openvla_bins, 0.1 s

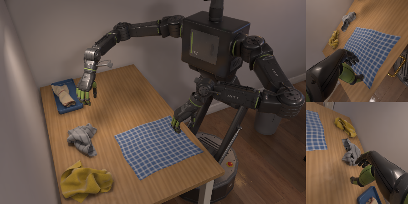R -312 -13 1282, 3 79 61, -34 58 -74, 47, tips 15 16 124, 21 78 126, 4 77 125, -13 78 121, -28 80 109. L 143 107 1119, 21 78 59, 98 -18 -11, 44, tips 15 -17 124, 21 -77 126, 4 -76 125, -13 -77 121, -27 -79 109. Base. Camera 1672, -4 -80 -60

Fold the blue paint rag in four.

132 132 123 128 125 126 122 128 129 128 128 128 128 128 128 128 128 128 128 128 128 128 128 127 130 129 131 132 119 128 129 128 128 128 128 128 128 128 128 128 128 128 128 128 128 128 128
